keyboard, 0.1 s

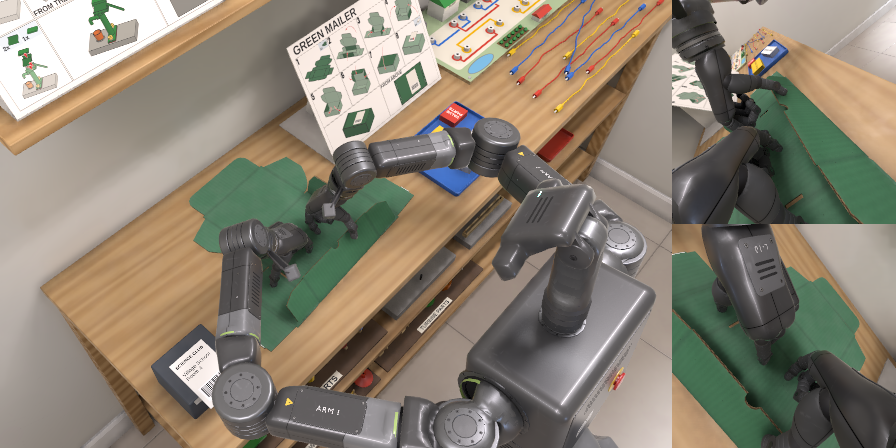R 17 1163 833, 31 94 -14, -86 34 38, 51, tips 14 0 123, 15 90 124, 6 44 74, -10 40 66, -21 39 59. L -70 1184 763, 0 100 3, -65 2 -76, 68, tips 15 12 123, 15 -99 125, 6 -44 74, -10 -40 66, -22 -39 59. Base. Camera 2018, 1 81 59, 100 -2 0

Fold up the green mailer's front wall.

R> f4 x17 thumb 3 -1 0 L> x15
